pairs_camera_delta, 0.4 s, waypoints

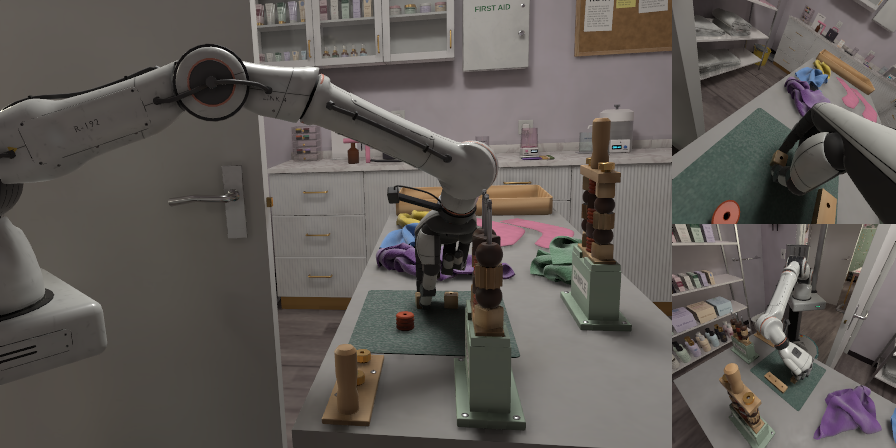R 168 135 1086, -9 97 20, 3 -20 98, 9, tips 22 45 176, 23 87 177, 9 62 101, -14 57 90, -30 56 81. Base. Camera 1187, -5 -98 -20

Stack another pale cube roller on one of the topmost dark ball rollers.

position x=-1 y=-46 z=-26 rotation rx=+0.2 ry=+4.2 rz=+1.0 grip=-9 thumb thumb_x=+1 thumb_y=+13 thumb_z=-4 index index_x=+1 index_y=-12 index_z=-4 middle middle_x=+0 middle_y=+0 middle_z=-7 ring ring_x=-1 ring_y=+1 ring_z=-7 little little_x=+0 little_y=+2 little_z=-6 | base forward=+0 left=+0 turn_left=+0.0
